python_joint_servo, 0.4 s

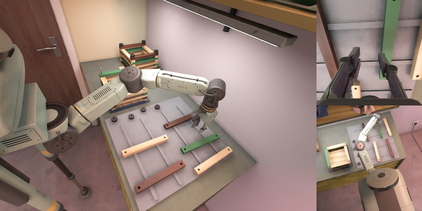R joints -18 109 90 68 -108 -97 -48, 809 -180 99, -1 1 -100, -6 -100 0, 38. Torso joints 618. Base. Camera 357 -448 674, 41 59 -69, 87 -49 10
arm.servo_j([-0.321, 1.895, 1.570, 1.191, -1.878, -1.700, -0.832])
arm.gripper.move(0.038)
torso.move(0.618)
base.move(0.000, 0.000, 0.000)

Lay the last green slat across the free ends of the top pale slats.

arm.servo_j([-0.172, 1.861, 1.624, 1.045, -1.847, -1.673, -0.819])
